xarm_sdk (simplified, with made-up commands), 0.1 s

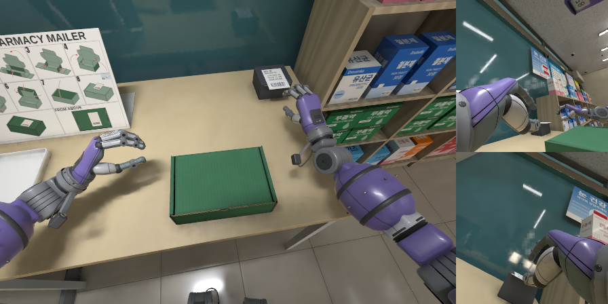R 610 -179 118, 83 31 -46, 46 7 88, 28, tips 15 25 125, 21 69 125, 4 69 126, -12 69 121. L 408 213 141, 34 -88 -35, -53 13 -84, 22, tips 15 -29 125, 21 -65 125, 4 -66 126, -12 -66 121. Base. Head 0 56. Camera 142 -1 541, 56 0 -83, 0 -100 0
right.set_servo_cartesian([610.3, -179.2, 117.6, 117.5, -4.8, 107.7])
right.set_gripper_position(251)
right.move_thumb(15.0, 25.3, 124.6)
right.move_index(21.1, 68.6, 124.9)
right.move_middle(3.8, 68.5, 125.6)
right.move_ring(-12.3, 69.3, 121.4)
left.set_servo_cartesian([407.6, 212.8, 141.0, -112.4, -25.0, -149.0])
left.set_gripper_position(192)
left.move_thumb(14.8, -28.6, 124.7)
left.move_index(21.2, -65.1, 125.3)
left.move_middle(3.9, -65.6, 125.5)
left.move_ring(-12.1, -66.3, 121.3)
base.move(0.0, 0.0, 0.0)
head.move(0.2, 56.1)

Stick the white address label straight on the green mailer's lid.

right.set_servo_cartesian([609.7, -178.9, 118.3, 117.5, -4.7, 107.7])
right.move_thumb(15.3, 25.2, 123.7)
right.move_index(21.0, 68.8, 125.0)
right.move_middle(4.3, 68.5, 125.3)
right.move_ring(-12.3, 69.0, 121.4)
left.set_servo_cartesian([406.6, 213.4, 141.0, -112.4, -25.0, -149.1])
left.set_gripper_position(193)
left.move_thumb(14.7, -28.7, 124.7)
left.move_index(21.2, -64.8, 125.9)
left.move_middle(3.9, -65.6, 125.6)
left.move_ring(-12.1, -66.1, 121.2)
base.move(36.4, -8.1, 0.0)
head.move(0.3, 56.1)
